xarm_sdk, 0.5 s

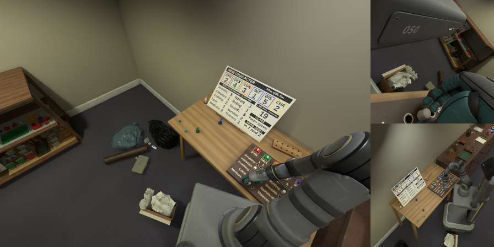R 274 -56 788, -3 -2 -100, -17 98 -1, 23, tips 12 21 105, 20 57 106, 6 57 106. Base. Camera 10 181 1483, 58 19 -80, 31 -95 0
arm.set_servo_cartesian([273.7, -55.7, 787.7, -179.3, -1.6, -169.9])
arm.set_gripper_position(241)
arm.move_thumb(12.1, 21.5, 105.0)
arm.move_index(20.1, 57.2, 105.9)
arm.move_middle(5.5, 56.7, 105.6)
base.move(0.0, 0.0, 0.0)

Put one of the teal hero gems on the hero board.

arm.set_servo_cartesian([281.5, -41.0, 834.3, -179.3, -1.6, -170.9])
arm.set_gripper_position(248)
arm.move_thumb(12.2, 20.6, 105.0)
arm.move_index(20.1, 57.6, 105.9)
arm.move_middle(5.5, 57.0, 105.6)
